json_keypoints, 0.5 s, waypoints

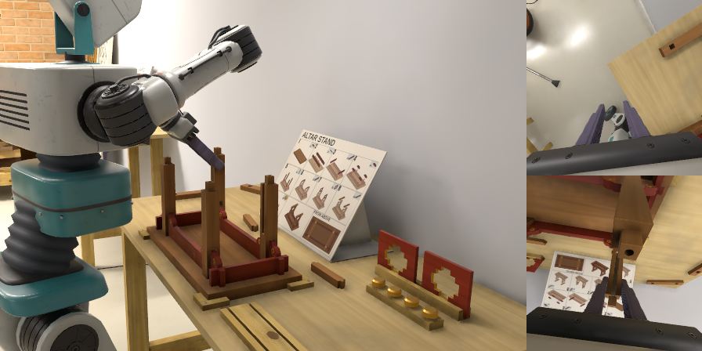R 443 -6 205, 68 -21 -70, 29 96 -1, 30. L 310 420 159, 0 0 -100, 77 -64 0, 43. Base. Camera -432 -1102 494, 68 70 -22, 72 -69 1
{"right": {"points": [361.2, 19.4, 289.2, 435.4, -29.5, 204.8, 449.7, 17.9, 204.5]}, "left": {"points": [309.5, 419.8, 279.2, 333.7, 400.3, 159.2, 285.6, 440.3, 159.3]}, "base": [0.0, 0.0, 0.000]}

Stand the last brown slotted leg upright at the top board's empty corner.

{"right": {"points": [361.4, 20.3, 284.6, 440.0, -14.3, 200.2, 445.8, 4.9, 200.1]}, "left": {"points": [309.4, 419.8, 279.3, 333.6, 400.3, 159.2, 285.4, 440.3, 159.4]}}
